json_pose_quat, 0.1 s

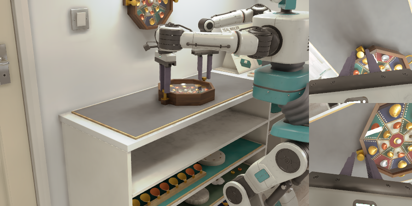R 476 -18 81, 0 0 -100, 45 89 0, 35. L 471 275 81, 0 1 -100, 93 -37 0, 34. Base. Camera -614 1419 550, 67 -67 -32, -71 -71 -1
{"right": {"position": [0.476, -0.018, 0.081], "rotation": [0.001, -0.230, -0.973, 0.001], "gripper": 0.035}, "left": {"position": [0.471, 0.275, 0.081], "rotation": [0.003, -0.828, -0.560, -0.001], "gripper": 0.034}, "base": [0.000, 0.000, 0.000]}

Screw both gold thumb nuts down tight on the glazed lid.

{"right": {"rotation": [0.000, -0.153, -0.988, 0.001], "gripper": 0.000}, "left": {"position": [0.472, 0.275, 0.081], "rotation": [-0.001, -0.776, -0.631, 0.002], "gripper": 0.000}}
